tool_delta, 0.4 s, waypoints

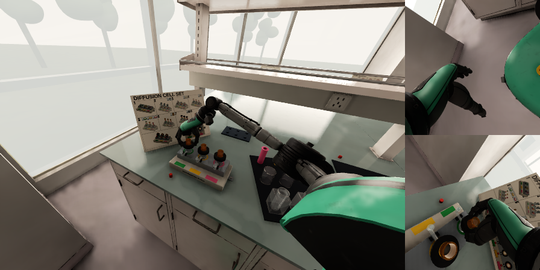R -47 380 509, 0 100 0, -100 0 6, 45, tips 12 16 124, 24 75 125, 7 76 125, -10 40 64, -21 39 58. L -311 922 -183, -7 98 -20, 47 -14 -87, 96, tips 15 12 123, 21 -106 124, 4 -106 125, -13 -107 122, -28 -104 102. Base. Head -32 28. Camera 1341, 3 54 84, 100 -5 0

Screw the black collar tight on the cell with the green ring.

R499502500499500533484t509531492i498486497m499485496r500500496l501501497 L500500500 B500500500
